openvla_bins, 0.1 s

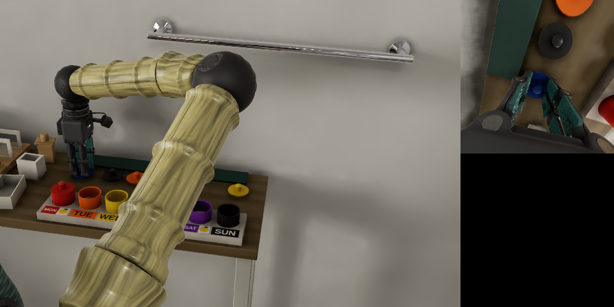R -391 31 1309, -5 87 49, -7 49 -87, 30. Camera 714, 5 -87 -49

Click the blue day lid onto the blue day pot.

128 128 128 128 128 128 1
